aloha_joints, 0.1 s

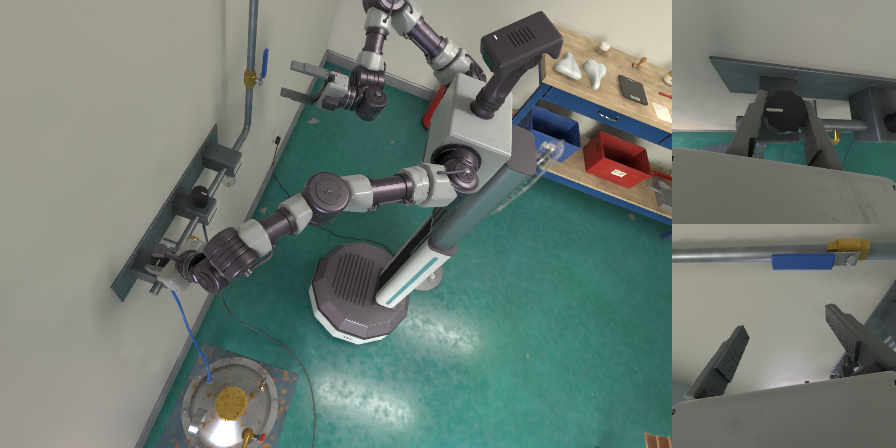R joints 118 4 -123 126 30 -100 -5, 553 94 1400, 95 27 13, 19 -19 -96, 104. L joints 95 29 97 35 72 -38 20, 690 578 1176, 76 -13 -64, -17 -99 0, 41. Torso joints 873. Camera 375 888 2075, -6 -54 -84, -94 -26 23
[1.663, 0.504, 1.696, 0.617, 1.264, -0.658, 0.352, 0.40, 2.054, 0.071, -2.150, 2.193, 0.531, -1.741, -0.093, 1.00, 0.873]

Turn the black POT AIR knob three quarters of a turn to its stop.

[1.659, 0.544, 1.698, 0.561, 1.271, -0.664, 0.348, 0.31, 2.050, 0.067, -2.142, 2.189, 0.533, -1.744, -0.104, 1.00, 0.873]
